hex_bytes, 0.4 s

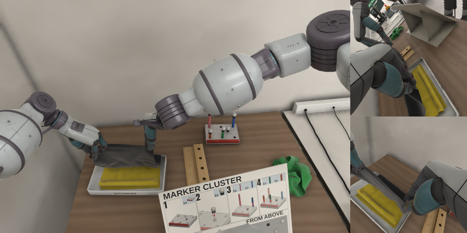R -138 673 614, -23 97 -11, -26 5 96, 0, tips 19 47 154, 26 61 154, 6 59 154. L -342 691 595, 0 99 14, -100 -1 7, 0, tips 17 -51 153, 33 -61 155, 6 -66 157. Base. Camera 931, -4 66 75, 100 6 0

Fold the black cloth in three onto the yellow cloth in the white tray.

865685860800800800FFF80080080080080080080080080099E7F67F6800800800FFF800800800800800800800800800800800800
